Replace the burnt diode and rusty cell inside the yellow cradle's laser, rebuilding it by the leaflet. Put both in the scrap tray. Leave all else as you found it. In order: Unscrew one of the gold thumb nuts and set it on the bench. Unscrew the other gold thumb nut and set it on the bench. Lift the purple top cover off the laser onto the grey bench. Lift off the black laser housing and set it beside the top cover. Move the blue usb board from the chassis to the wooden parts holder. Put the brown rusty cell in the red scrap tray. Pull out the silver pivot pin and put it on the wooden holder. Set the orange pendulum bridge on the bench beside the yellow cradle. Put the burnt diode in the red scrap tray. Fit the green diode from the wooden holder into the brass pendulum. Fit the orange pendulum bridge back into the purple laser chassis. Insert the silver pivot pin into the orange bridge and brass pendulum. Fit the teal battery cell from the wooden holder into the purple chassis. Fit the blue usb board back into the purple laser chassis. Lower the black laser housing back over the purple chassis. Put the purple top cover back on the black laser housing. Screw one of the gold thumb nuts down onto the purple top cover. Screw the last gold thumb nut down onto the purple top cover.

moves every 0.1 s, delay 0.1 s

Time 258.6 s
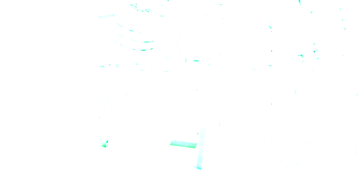C521 R576561526500600500578500562128e648505545 L512574449500600499421500561020e498521377

hold
L500500500500523500500
L500500500500546500500
L500500500500553500500e500500499
L500500500500554499500
L500500500500554499500
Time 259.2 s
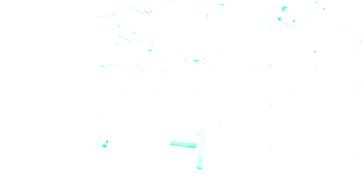C521 R576561526500600500578500563128e648505545 L512574449500600500474500597020e498521377

L500500500500554500500
L500500500500554500500
L500500500500554500500e500500501
L500500500500554500500
L500500500500554500500
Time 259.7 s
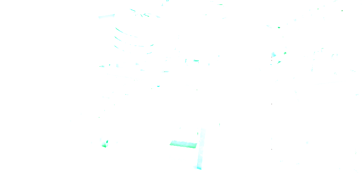C521 R576561526500600500578500562128e648505545 L512574449500600500570500571020e498522377

L500500500500554500500
L500500500500554500500e500500501
L500500500500553500500
L500500500500553500500
L500500500500554500500
